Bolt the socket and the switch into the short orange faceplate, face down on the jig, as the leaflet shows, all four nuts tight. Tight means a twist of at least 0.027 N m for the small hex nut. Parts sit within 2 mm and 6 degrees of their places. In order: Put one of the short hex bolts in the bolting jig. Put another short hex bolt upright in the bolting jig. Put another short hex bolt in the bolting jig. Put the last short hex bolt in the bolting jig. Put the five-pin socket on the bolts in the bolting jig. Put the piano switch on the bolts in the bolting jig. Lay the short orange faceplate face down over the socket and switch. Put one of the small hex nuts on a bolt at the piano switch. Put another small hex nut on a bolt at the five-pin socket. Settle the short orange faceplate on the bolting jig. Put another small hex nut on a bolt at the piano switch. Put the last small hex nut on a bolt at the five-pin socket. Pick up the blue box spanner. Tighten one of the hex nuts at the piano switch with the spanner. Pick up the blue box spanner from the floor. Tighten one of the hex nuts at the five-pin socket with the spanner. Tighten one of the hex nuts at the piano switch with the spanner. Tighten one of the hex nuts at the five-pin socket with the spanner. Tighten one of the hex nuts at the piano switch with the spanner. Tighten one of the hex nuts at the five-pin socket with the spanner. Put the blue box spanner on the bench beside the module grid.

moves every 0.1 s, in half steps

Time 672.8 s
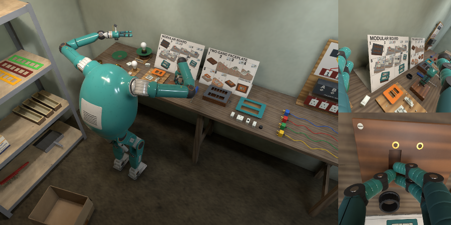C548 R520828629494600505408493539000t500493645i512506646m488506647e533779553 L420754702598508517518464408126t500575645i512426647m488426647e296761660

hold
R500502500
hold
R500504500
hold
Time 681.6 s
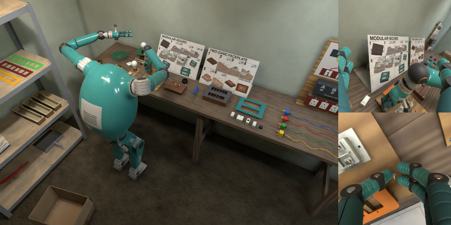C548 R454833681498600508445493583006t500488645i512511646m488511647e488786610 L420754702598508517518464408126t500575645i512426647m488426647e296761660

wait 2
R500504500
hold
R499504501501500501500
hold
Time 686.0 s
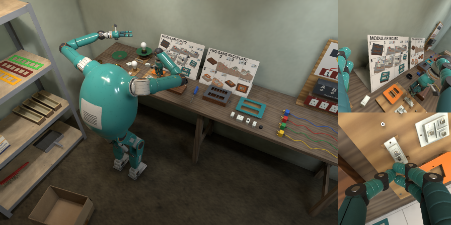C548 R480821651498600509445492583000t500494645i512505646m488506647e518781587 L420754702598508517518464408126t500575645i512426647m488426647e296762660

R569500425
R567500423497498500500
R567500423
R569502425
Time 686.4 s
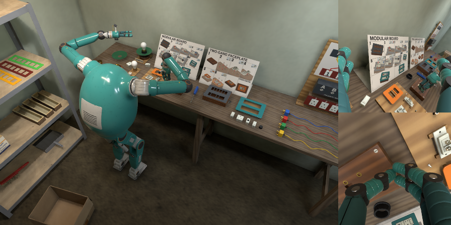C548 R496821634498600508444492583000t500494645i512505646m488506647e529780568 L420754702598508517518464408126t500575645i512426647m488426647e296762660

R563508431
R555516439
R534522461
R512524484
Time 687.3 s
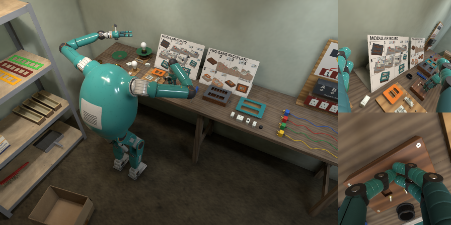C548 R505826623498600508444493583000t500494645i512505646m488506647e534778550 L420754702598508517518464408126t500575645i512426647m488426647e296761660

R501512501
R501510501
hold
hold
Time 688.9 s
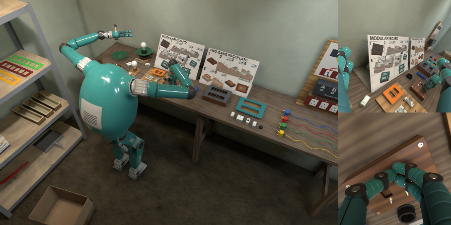C548 R506828624498600508444493583000t500494645i512505646m488506647e533779550 L420754702598508517518464408126t500575645i512426647m488426647e296761660

hold
R500502500
hold
hold
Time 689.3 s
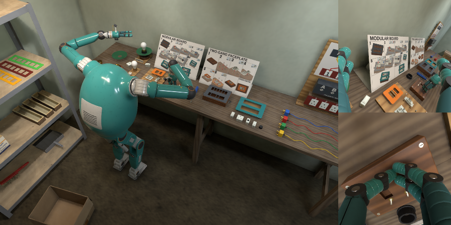C548 R506828623498600508444493583000t500494645i512505646m488506647e533779550 L420754702598508517518464408126t500575645i512426647m488426647e296761660

R500502500
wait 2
R499504501
hold
R500504500
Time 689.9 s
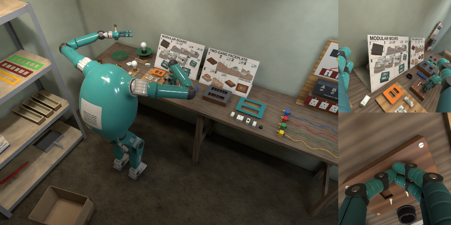C548 R506829624498600507444493583000t500494645i512505646m488506647e533779550 L420754702598508517518464408126t500575645i512426647m488426647e296761660

hold
hold
Rt500501500m500498499
Rt500500501i500499500m500499500
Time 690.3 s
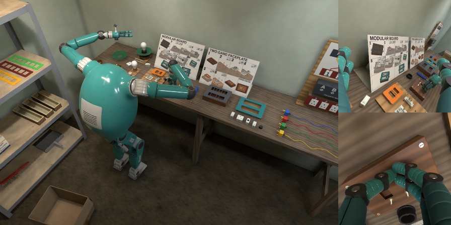C548 R506829623498600507444493583000t500494645i512505646m488506647e533779550 L420754702598508517518464408126t500575645i512426647m488426647e296761660

Rt500498500i500502500m500502500
Rt500497500i500503500m500503500
Rt500495500i500505500m500504500
Rt500494500m500504500
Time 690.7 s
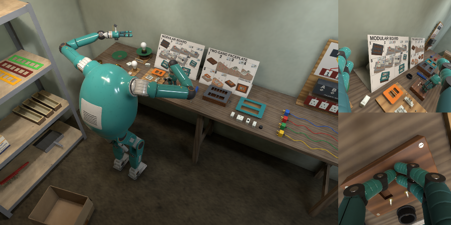C548 R506829624498600508444493583000t500493644i512508646m488510647e533779550 L420754702598508517518464408126t500575645i512426647m488426647e296761660

R500502500t500494501
Rt500494501
Rt500495502
Rt500495502
Rt500495502
R501500499
R501498499t500495502
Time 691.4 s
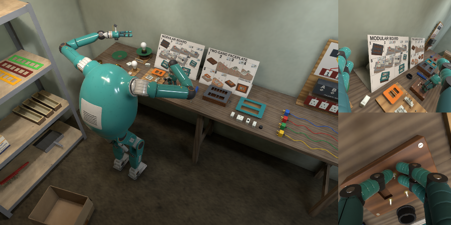C548 R506829624498600508444493583005t500489644i512510646m488512647e533779550 L420754702598508517518464408126t500575645i512426647m488426647e296761660

R500492500
R500484500t500493501i500503500m500502499
R500474500t500497500
R500476500t500500499i500503500
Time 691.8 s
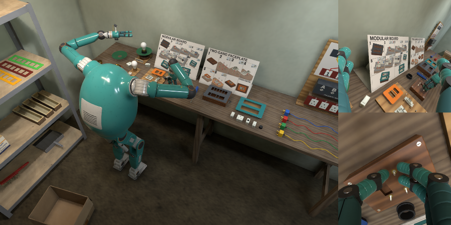C548 R506825624498600508444493583013t500482646i512512646m488513647e534778550 L420754702598508517518464408126t500575645i512426647m488426647e296761660

R500488500
hold
Rt500501500i500501500
Rt500501500
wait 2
R497496503503492497500
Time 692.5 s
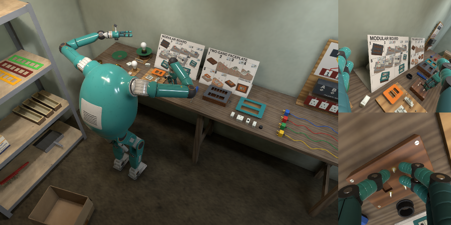C548 R506824624498600508444493583012t500485645i512514646m488514646e534777550 L420754702598508517518464408126t500575645i512426647m488426647e296761660

R495492509504482496500
R488490519507464493500
R482492527510448487500
R480494533511438483500
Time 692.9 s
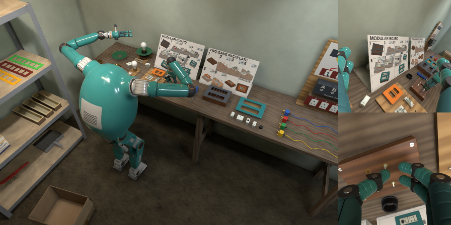C548 R504822627501599513425493565012t500485645i512514646m488514646e533777553 L420754702598508517518464408126t500575645i512426647m488426647e296761660

R478496534509432481500
R478496534505430480500
R480496536504430479500
R478498537501430482500
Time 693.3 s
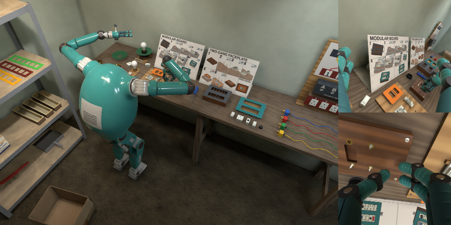C548 R499821635507598520402503518012t500485645i512514646m488514646e532776560 L420754702598508517518464408126t500575645i512426647m488426647e296761660

R478500537495430485500
R478500537490430488500
R478500537486430489500
R480502539483430492500
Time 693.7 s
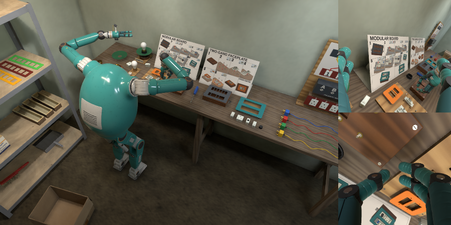C548 R494821643506598517407512466012t500485645i512514646m488514646e529774570 L420754702598508517518464408126t500575645i512426647m488426647e296761660

R480502539480430498500
R481504537479430502500
R481508537479430505500
R483512536482434508500
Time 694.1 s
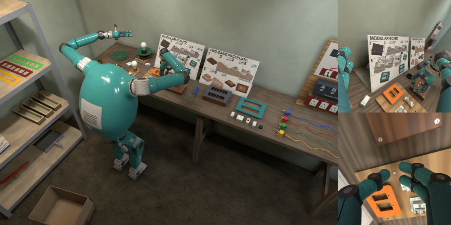C548 R490822651499600503437502422012t500485645i512514646m488514646e523772583 L420754702598508517518464408126t500575645i512426647m488426647e296761660

R484516532485442507500
R489522520490460504500
R495524509494480503500
R499516501
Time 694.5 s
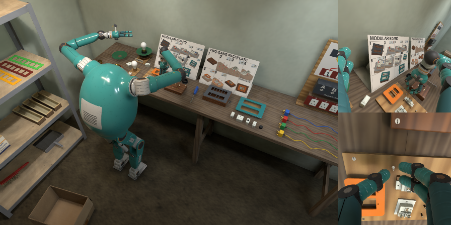C548 R487826656495600493464492407012t500485645i512514646m488514646e518773591 L420754702598508517518464408126t500575645i512426647m488426647e296761660

hold
hold
R501500501
hold
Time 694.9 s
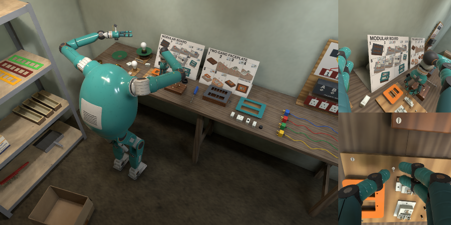C548 R487827656495600493464492407012t500485645i512514646m488514646e518774591 L420754702598508517518464408126t500575645i512426647m488426647e296761660

hold
R497510500t500503500i500497500m500497500
R496520502t500502500i500499500m500499500
R497524500t500503500i500497500m500497500
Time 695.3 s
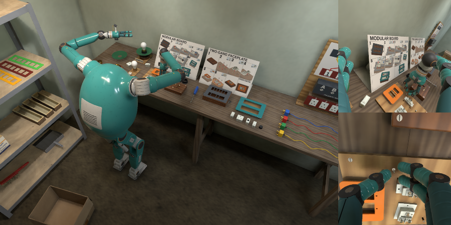C548 R487830656495600493464492407009t500487645i512513646m488513646e517775591 L420754702598508517518464408126t500575645i512426647m488426647e296761660

R500522500m500499500
R500520500m500499500
R499518501t500502500m500499500
Rt500500501
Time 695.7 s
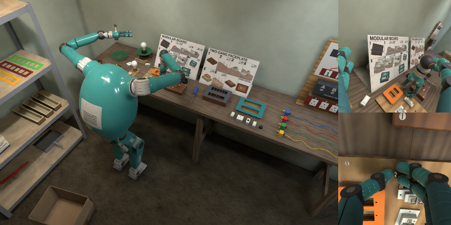C548 R487833656495600494464493407005t500490645i512511646m488511646e517777591 L420753702598508517518465408126t500575645i512426647m488426647e296761660

R497508497t500499501
Rt500498501
Rt500497501
hold
R500504497
R500500497t500497501
R499500499
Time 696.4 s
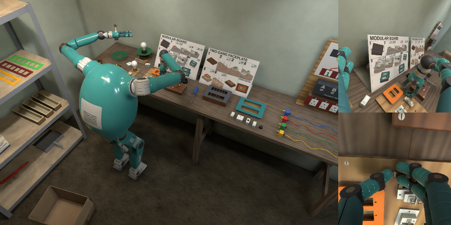C548 R487833656495600494464493407006t500488645i512511646m488511646e517777590 L420754702598508517518464408126t500575645i512426647m488426647e296762660

hold
R500500500t500498501
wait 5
R503502500
hold
hold
hold
Rt500500501
hold
R501502499
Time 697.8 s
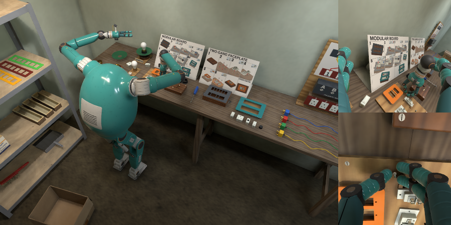C548 R487833656495600494464493407006t500488646i512511646m488511646e517776590 L420754702598508517518464408126t500575645i512426647m488426647e296761660

R501502499
hold
Rt500500499
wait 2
R500502500500500503500
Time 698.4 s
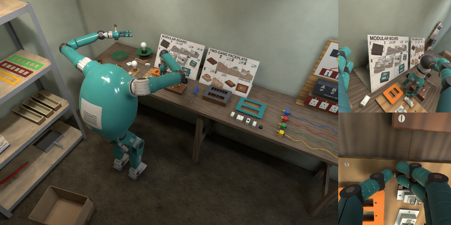C548 R487833656495600494464492407006t500488645i512511646m488511646e517777590 L420754702598508517518464408126t500575645i512426647m488426647e296761660

hold
hold
Rt500503500i500496500m500496500
Rt500504500
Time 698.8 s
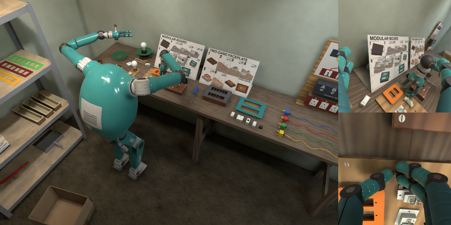C548 R487833656494600494464492407005t500488645i512510646m488510646e517777590 L420754702598508517518464408126t500575645i512426647m488426647e296761660

Ri500495500m500495500
Rt500504500i500495500m500495500
Rt500501500i500499500m500499500
Rt500501499i500499499m500499499
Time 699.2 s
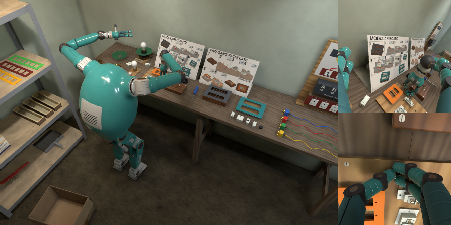C548 R487833656494600494464492407000t500492645i512505647m488506647e517777590 L420754702598508517518464408126t500575645i512426647m488426647e296761660

Rt500502499i500499499m500498499
hold
hold
R500496500
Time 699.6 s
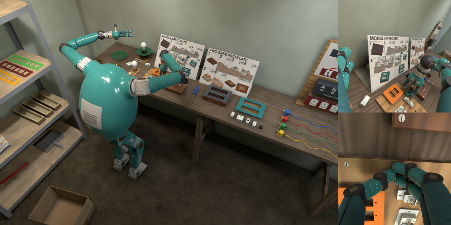C548 R487833656494600494464492407000t500493645i512505646m488506647e517777590 L420754702598508517518464408126t500575645i512426647m488426647e296761660

R500490500
R500480500
R500472500
R501466501
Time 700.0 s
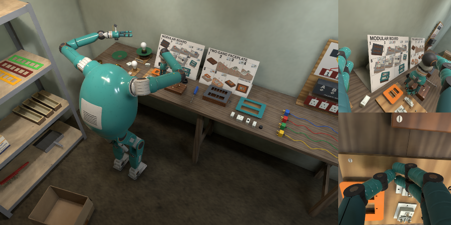C548 R487829656494600494464492407000t500493645i512505646m488506647e518775590 L420754702598508517518464408126t500575645i512426647m488426647e296761660

R501466501
R501480499
R500494500
R500500500
hold
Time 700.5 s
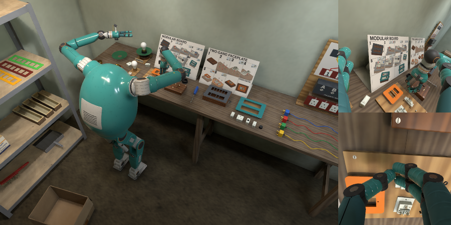C548 R487825656494600494464492407000t500493645i512505646m488506647e518773591 L420754702598508517518464408126t500575645i512426647m488426647e296761660

R500498500
R503492497
R510484490500504500500
R523484470500512500500
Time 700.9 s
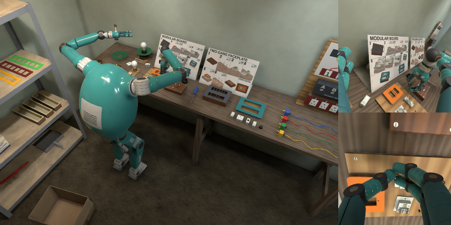C548 R488822654494600494462492408000t500493645i512505646m488506647e519772590 L420754702598508517518464408126t500575645i512426647m488426647e296761660

R540490449500520500500e538490448
R551496435500526500500
R555498431499528499500
R555498431500528500500
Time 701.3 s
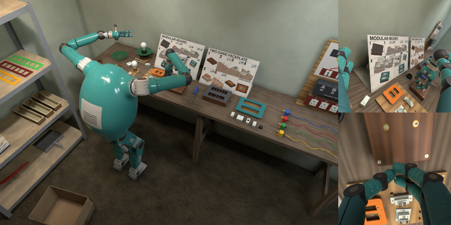C548 R500821641494600495445493417000t500493645i512505646m488506647e528770576 L420754702598508517518464408126t500575645i512426647m488426647e296762660

R555500431500528500500
R555502431500528500500
R555504431499528501500
R552510436499526501500
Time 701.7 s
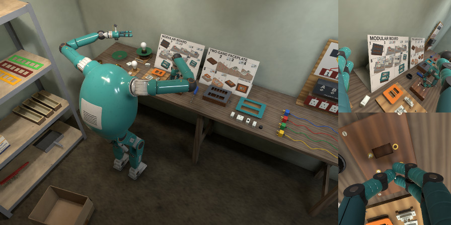C548 R512822625493600497429493430000t500493645i512505646m488506647e534768557 L420754702598508517518464408126t500575645i512426647m488426647e296762660

R544516445497522500500
R526522467499512499500
R511522488500504500500
R501514499
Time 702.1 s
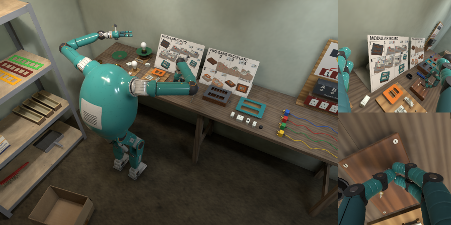C548 R517826620492600497423492436000t500493645i512505646m488506647e536768548 L420754702598508517518464408126t500575645i512426647m488426647e296762660

R500506500
hold
hold
R500506500
R500512500
